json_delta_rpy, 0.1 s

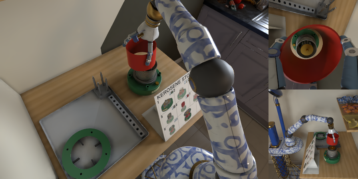R 648 -120 1147, 16 10 -98, 94 -33 11, 142, tips 0 -81 145, 73 40 145, -64 37 148. Base. Camera 264 264 1636, 39 -37 -84, -62 -78 5

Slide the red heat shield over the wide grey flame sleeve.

{"arm": {"position": {"x": -1.2, "y": -15.1, "z": -3.2}, "rotation": {"roll": -0.2, "pitch": 0.1, "yaw": -0.2}, "grip": 0.90, "thumb": {"thumb_x": 0.0, "thumb_y": -1.2, "thumb_z": -0.1}}}
